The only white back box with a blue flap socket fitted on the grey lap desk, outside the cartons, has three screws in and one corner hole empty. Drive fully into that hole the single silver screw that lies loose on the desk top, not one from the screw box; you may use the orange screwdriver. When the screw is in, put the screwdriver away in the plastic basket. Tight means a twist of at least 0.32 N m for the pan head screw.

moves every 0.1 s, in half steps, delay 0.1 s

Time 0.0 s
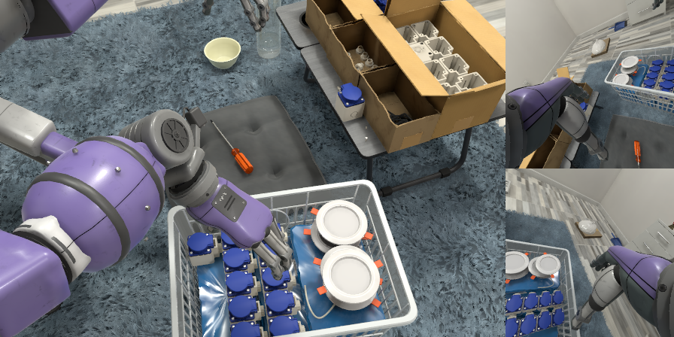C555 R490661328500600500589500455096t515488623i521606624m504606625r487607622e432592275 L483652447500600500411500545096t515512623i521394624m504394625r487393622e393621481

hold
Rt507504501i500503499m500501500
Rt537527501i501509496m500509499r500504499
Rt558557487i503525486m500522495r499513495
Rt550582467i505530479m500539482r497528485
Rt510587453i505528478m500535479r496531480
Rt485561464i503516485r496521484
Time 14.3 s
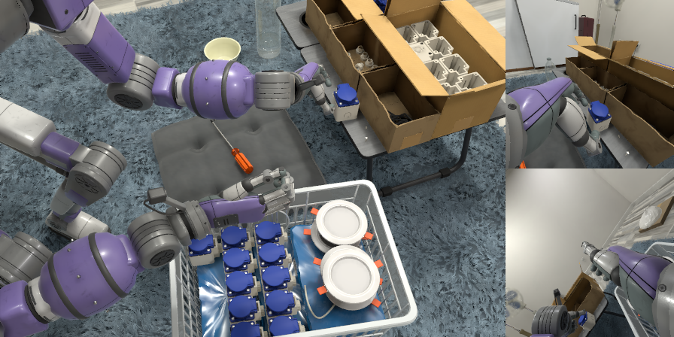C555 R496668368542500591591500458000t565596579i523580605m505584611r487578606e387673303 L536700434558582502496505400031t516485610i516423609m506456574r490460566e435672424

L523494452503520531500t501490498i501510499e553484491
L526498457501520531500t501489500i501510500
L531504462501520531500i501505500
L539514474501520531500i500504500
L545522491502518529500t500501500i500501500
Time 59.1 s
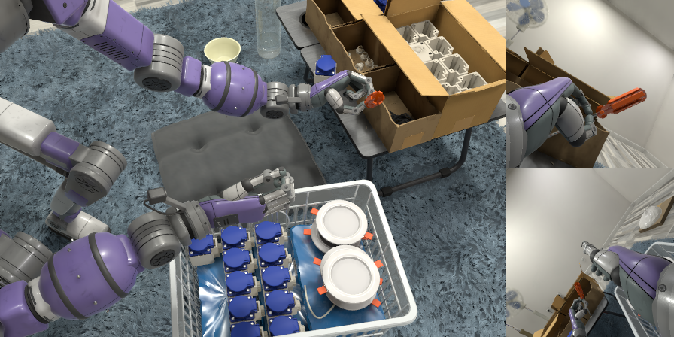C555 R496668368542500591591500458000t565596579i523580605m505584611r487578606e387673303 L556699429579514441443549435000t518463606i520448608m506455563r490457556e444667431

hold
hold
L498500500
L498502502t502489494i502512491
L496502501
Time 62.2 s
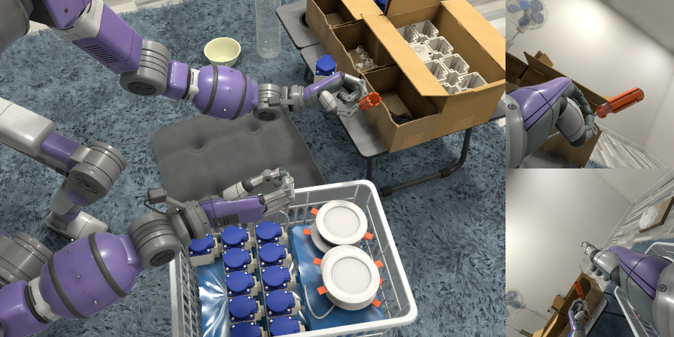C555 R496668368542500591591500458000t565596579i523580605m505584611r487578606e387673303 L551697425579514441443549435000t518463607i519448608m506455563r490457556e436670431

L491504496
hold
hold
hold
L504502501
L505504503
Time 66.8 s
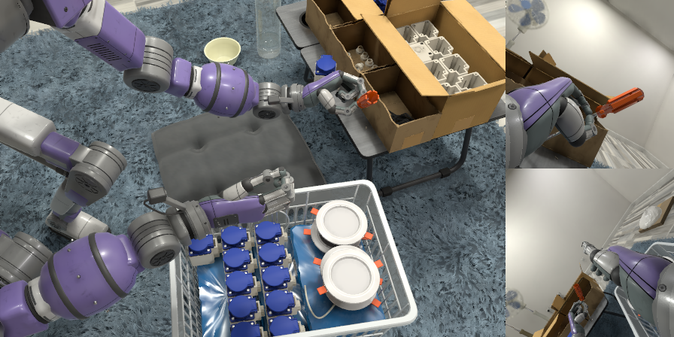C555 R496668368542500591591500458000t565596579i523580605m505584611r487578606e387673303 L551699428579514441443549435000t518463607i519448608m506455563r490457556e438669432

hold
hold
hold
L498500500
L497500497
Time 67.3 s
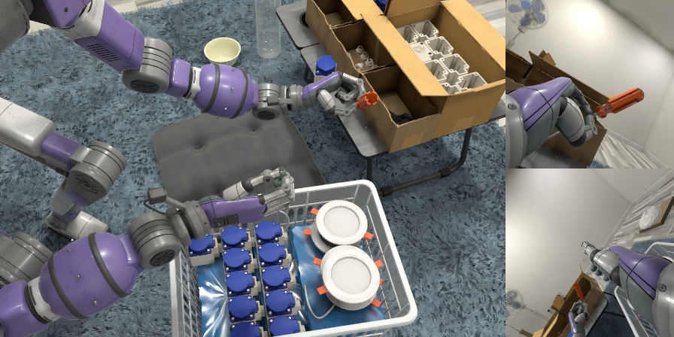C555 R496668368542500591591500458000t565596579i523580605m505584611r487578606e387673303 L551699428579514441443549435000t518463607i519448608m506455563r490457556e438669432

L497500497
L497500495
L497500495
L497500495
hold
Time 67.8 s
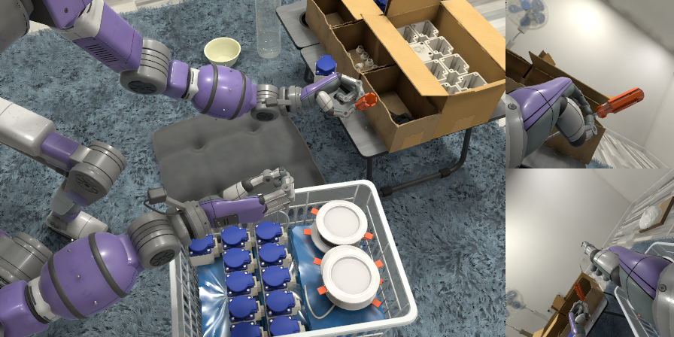C555 R496668368542500591591500458000t565596579i523580605m505584611r487578606e387673303 L550699427579514441443549435000t518463607i519448608m506455563r490457556e437670432

hold
L500498502
L501496504
L501490506
L501484504
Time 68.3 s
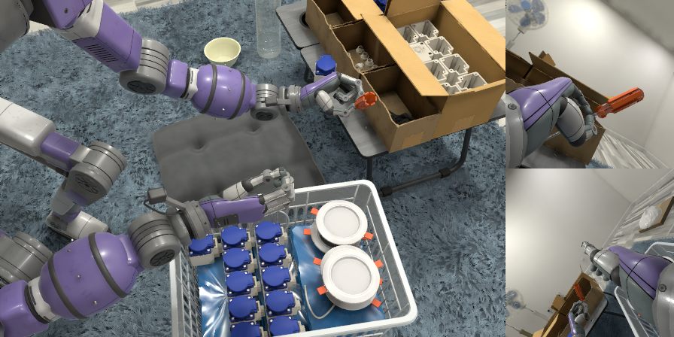C555 R496668368542500591591500458000t565596579i523580605m505584611r487578606e387673303 L550698428579514441443549435000t518463607i519448608m506455563r490457556e436670433

L502486502
hold
hold
Lt502490495i503513490
R500498498 L498498500
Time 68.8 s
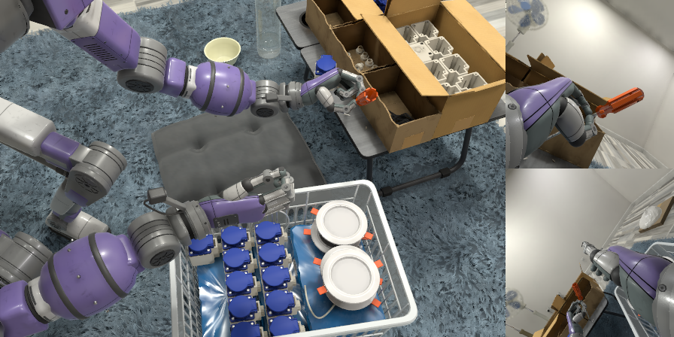C555 R496668368542500591591500458000t565596579i523580605m505584611r487578606e387673303 L550696428579514441443549435000t518463607i519449608m506455563r490457556e435670433

R502488492 L494482499
R501476484500498500500e503496484 L489460495
R503468478e505492479 L480436489498502500500
R504464474498496500500e505492477 L471422481496506501500
R502462474 L463430461489514504500
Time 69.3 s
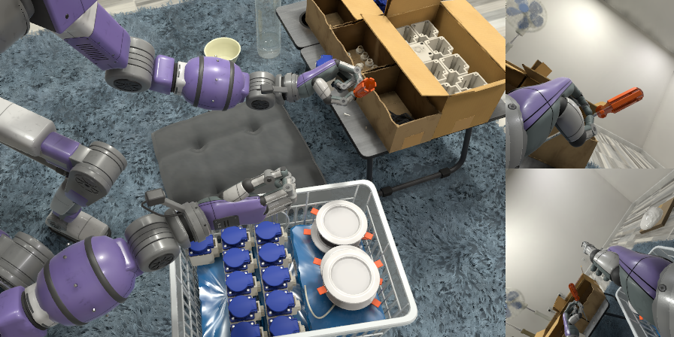C555 R497662364540500592592500460000t565596579i523580605m505584611r487578606e388671299 L546685426578514439441548435000t518463607i519449608m506455563r490457556e425671437

R502464474500496500500 L459450444481522504500
R504464474 L459472434476528505500
R503466476500498500500 L461486434476528507500
R501468478500498500500 L460492432476528507500
R500472480500498500500 L460492430476528507500
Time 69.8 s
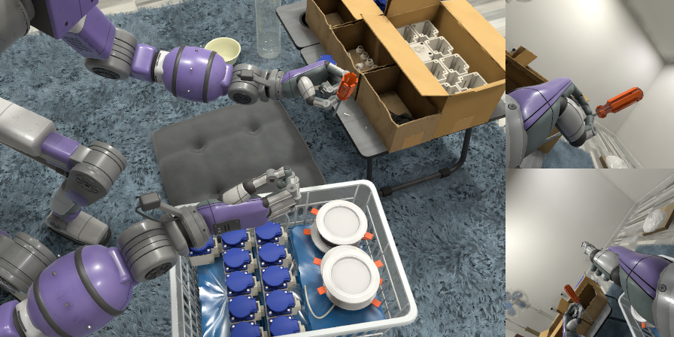C555 R497652357538500593593500462000t565596579i523580605m505584611r487578606e390668292 L535677409562504422425532442000t518463607i519449608m506455563r490457556e417669444

R501482488500498500500 L457494425476530507500e491492514
R501494496 L454494422476528505500e492494508
L449494417476528505500e493496505
L445496414476528507500
L442496411478526507500
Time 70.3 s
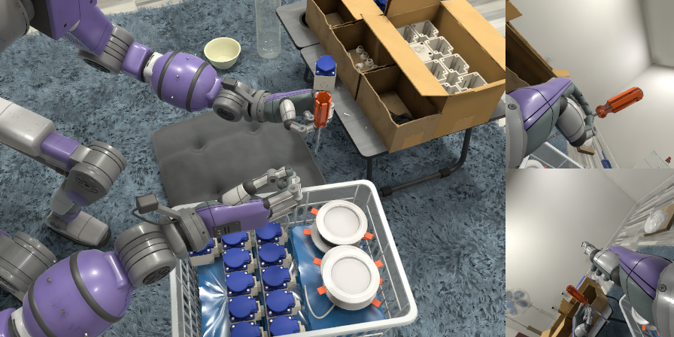C555 R497650356537500593593500463000t565596579i523580605m505584611r487578606e391666289 L521675387540488409410516458000t518463607i519449608m506455563r490457556e414667446

L443496414480524506500
L445496416483522504500
L449496423483520504500
L463498443487516503500
L476500462491512502500
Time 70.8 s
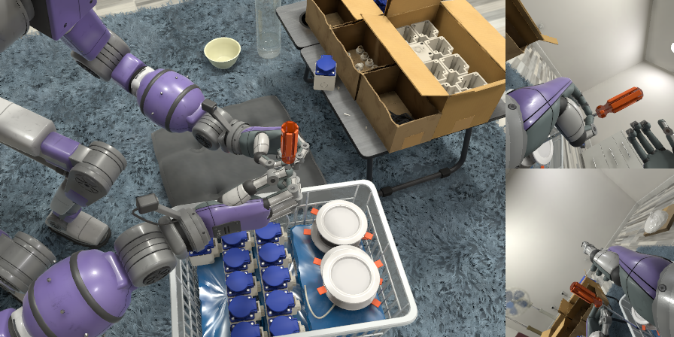C555 R497650356537500593593500463000t565596579i523580605m505584611r487578606e391667290 L507673367524475406404505474000t518463607i519449608m506455563r490457556e412669443

L486500481
hold
hold
hold
R511500517 L502500500502500498500
R521498535 L500500500503500497500
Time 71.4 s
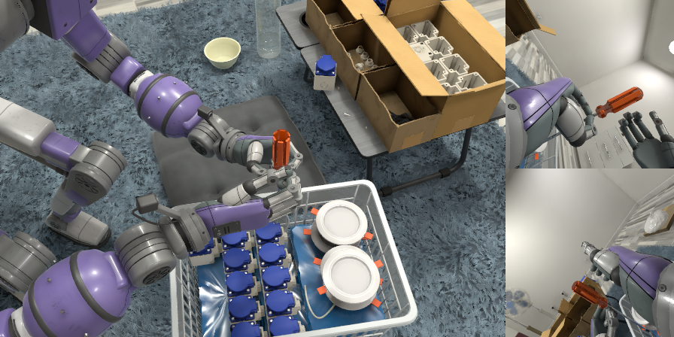C555 R497650356537500593593500463000t565596579i523580605m505584611r487578606e391667291 L505673364522474406403505476000t518463607i519449608m506455563r490457556e413669443

R527498553
R528500559 L500500500
R524500558
R518500551
R509500541 L500498500
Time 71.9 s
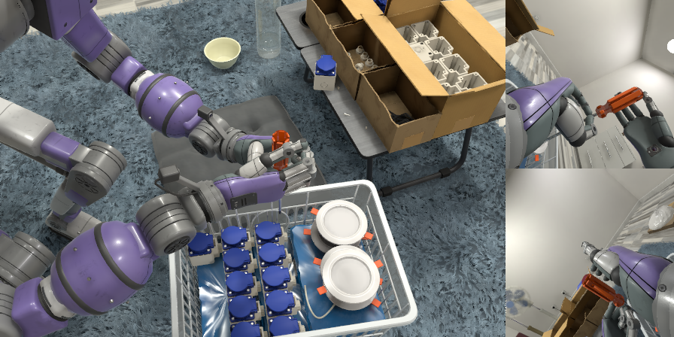C555 R504650370537500593593500463000t565596579i523580605m505584611r487578606e399669305 L505673364521474406403506476000t518463607i519449608m506455563r490457556e413669443

R506500536
R507498534
R506500530
R502500517
hold
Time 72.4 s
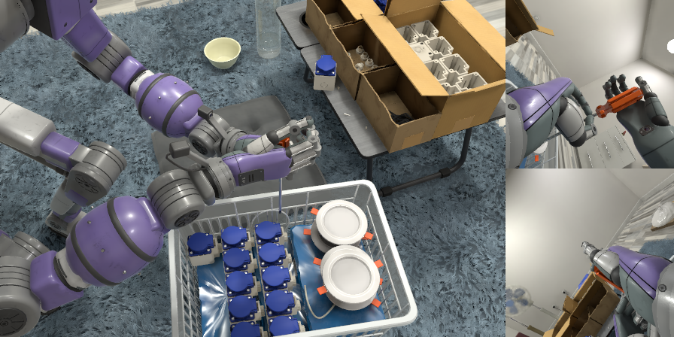C555 R506650379537500593593500463000t565596579i523580605m505584611r487578606e400670313 L505673364521474406403506476000t518463607i519449608m506455563r490457556e413669443

hold
Ri500492496m500492496r501492496
Ri500487493m500486492r501486492
Ri500488492m500486492r501487492
Ri500489491m500488491r500488491
Ri500491491m500489490r500490490
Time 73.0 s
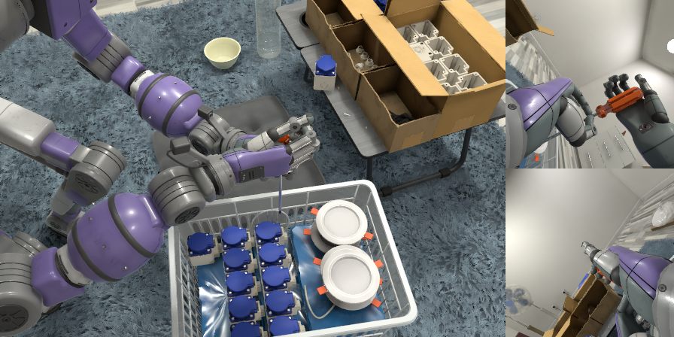C555 R506650379537500593593500463000t565596579i523567597m505570603r488564597e400670313 L505673364521474406403506476000t518463607i519449608m506455563r490457556e413669443

Ri500491490m500491489r500491490
Ri500493490m500492489r500493489
Ri499494490m500494489r500494489
Ri499494490m501493488r500494489
Ri500494489m500493488r500495488
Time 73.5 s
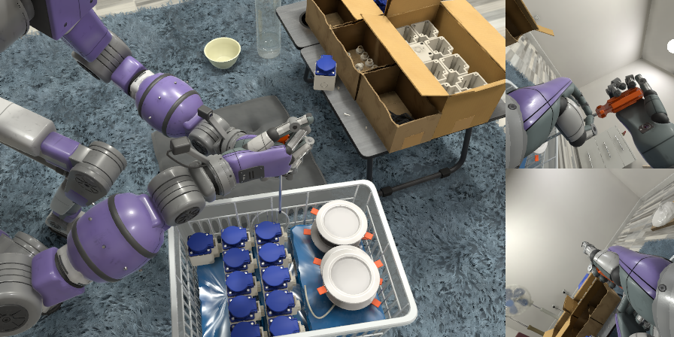C555 R506650379537500593593500463000t565596579i522555581m505556585r488551580e400670313 L505673364521474406403506476000t518463607i519449608m506455563r490457556e413669443

Ri501495489m500494488r500501502
Ri501500500m500501500r501500500
Ri500500499m500500499r500500499
Ri500500499m500500499r500500499
Ri500500498m500500498r500499498
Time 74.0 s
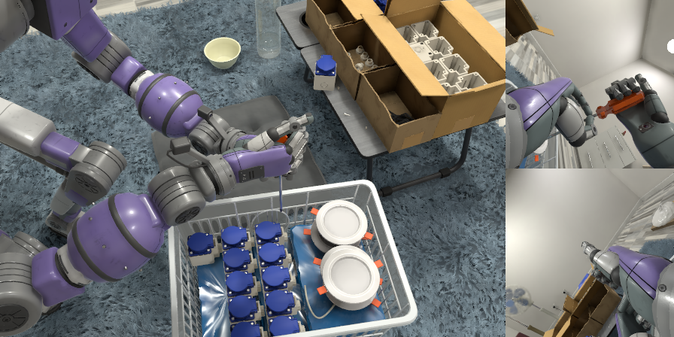C555 R506650379537500593593500463000t565596579i523550575m505551577r488548576e400670313 L505673364521474406403507476000t518464607i519449608m506455563r490457556e413669443

Ri500500497m500500497r500499497
Ri500500497m500500497r500499497
Rm500499496r500499497
Ri500499497r500499497
hold
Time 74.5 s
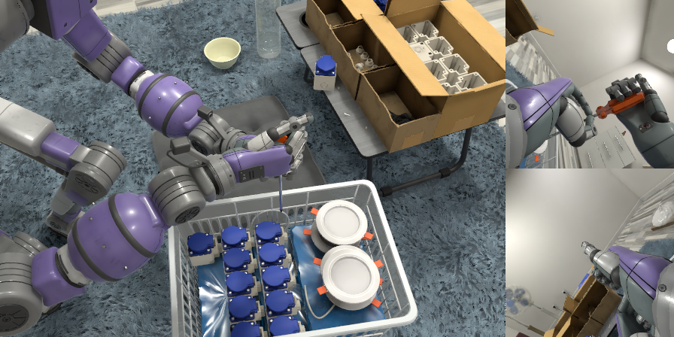C555 R506650379537500593593500463000t565596579i522549573m505549574r488547574e400670313 L505673364521474406403507476000t518464607i519449608m506455563r490457556e413669443

Ri500499497m500499496r500499497
R500500498500500500500i500500497
Ri500500497r500499497
Ri500500497m500500496 Lt501488494i503511491
Rr500499497
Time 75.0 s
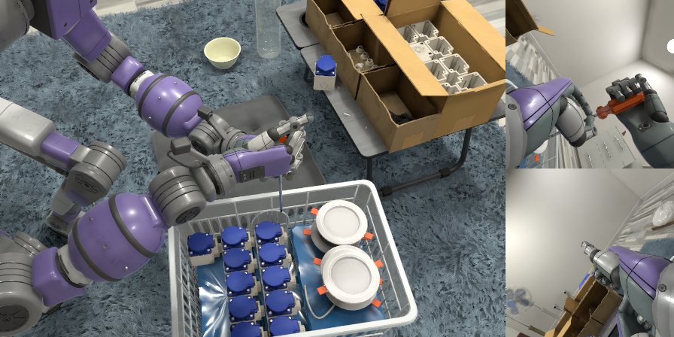C555 R506650379537499593593500463000t565596579i522547572m505548573r488546572e400670313 L505673364522474406403507476000t518464607i519449608m506455563r490457556e413669442

Ri500500496m500500496
Rm500500496
Ri500500496r500499497
Rm500500496
Ri500500496
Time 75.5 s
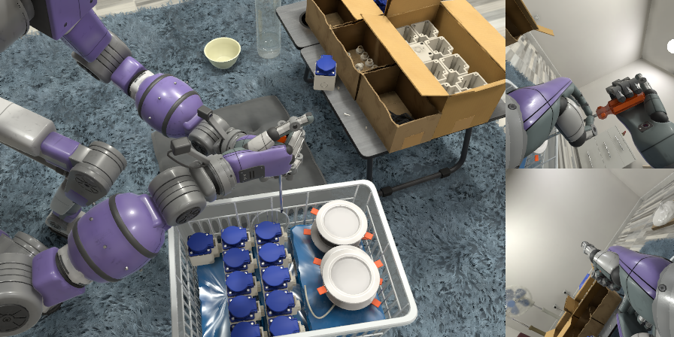C555 R506650379537499593593500463000t566595579i522546571m505547572r488545571e400670313 L505673364522474406403507476000t518464607i519449608m506455563r490457556e413669442

Rm500500496r500500497 Lt501491495i502509494
Lt500497498i500503498
Ri500500496m500500496r500500497 Lt500501500i500499500
Lt500501500i500498500
Lt500502500
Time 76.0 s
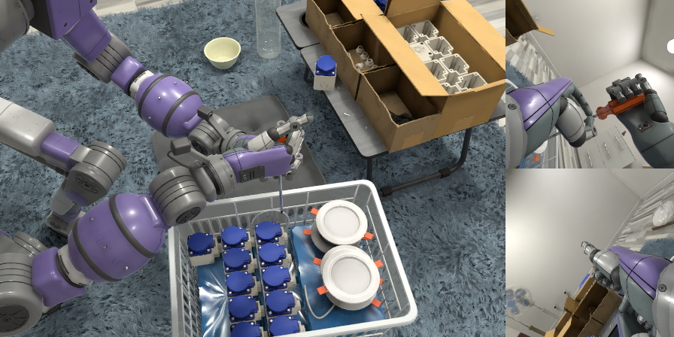C555 R506650379537499593593500463000t566595579i522545570m505546571r488544570e400670313 L505673364522474406403507476000t517466608i519449608m506455563r490457556e413669442

Rm500500496r500500497 Lt500502499i499497500
Ri501500496 Lt501505499i499493500m500500502r500501502
Rr500500497 Lt500507499i498490500m500499504r500501505
Rm500500496r500500497 Lt500505499i499492500m500501505r500503506
Lt500500499m500502507r500502506
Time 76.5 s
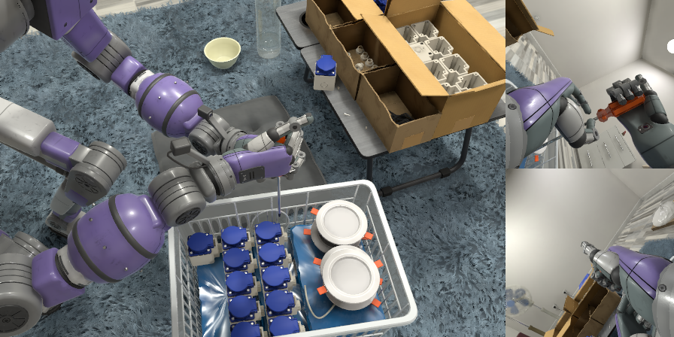C555 R506650379537500593593500463000t566595579i522544570m505545571r488543569e400670313 L505673364522474406403506476011t518473607i518440608m506454565r490458559e413669443

Rr500500497 Lt500496500m500501504r500501505
Rm500500496 Lt500496500m500499503
Rr500500497 Lm500500502r500500502
Lm500500502
Rm500500496r500500497 Lm500500502
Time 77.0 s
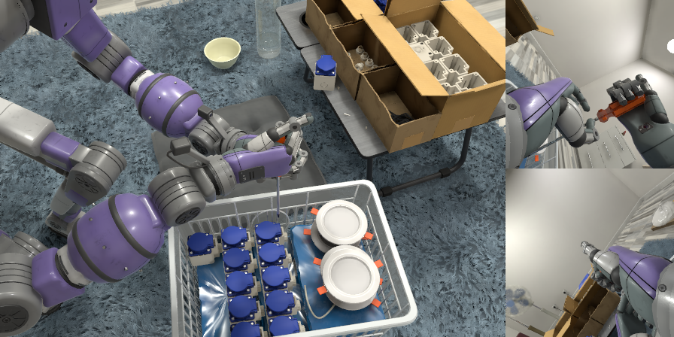C555 R506650379537500593593500463000t566595579i522544570m505544570r488542569e400670313 L505673364521474406403506476008t518470607i518437608m506456572r490460565e413669443

Ri500500496 L499502504m500500502
L496506520
Rm500501495r500500497 L491510541502500500500
Ri500501496 L488516565503498503500
Rr500500497 L488520585505496505500
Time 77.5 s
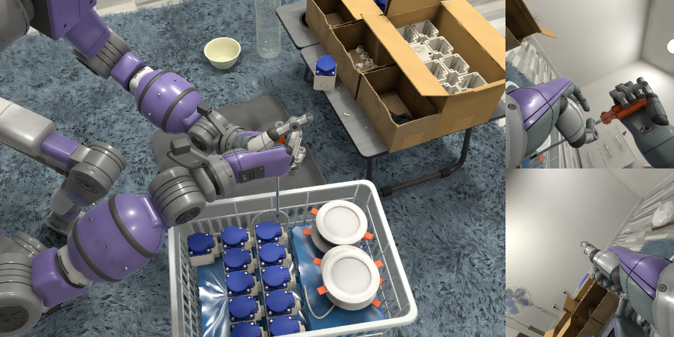C555 R506650379537500593593500463000t566595579i522543569m505544570r488542568e400670313 L504674370522475406403506476008t517469606i518437608m506456574r490460566e411666448

L494520591512492513500
Rr500500497 L504514585520488521500
Rm501501495 L509512580524486524500
L512510576524484524500
Rr500500497 L515510573524484524500
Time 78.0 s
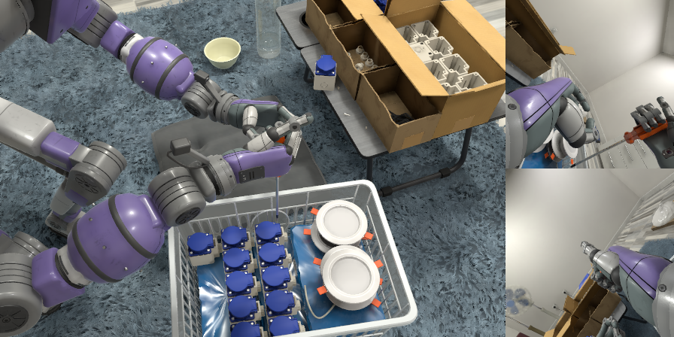C555 R506650379537500593593500463000t566595579i522543569m505543569r488541567e400670313 L504680393533494406406496467008t517469606i518437608m506456574r490460566e404656461

L514512575523484526500
L514512569523484526500
Ri501501496 L515512565524484524500
Rm500501495r500500497 L518512559525484524500
L521514554523484526500e501488513
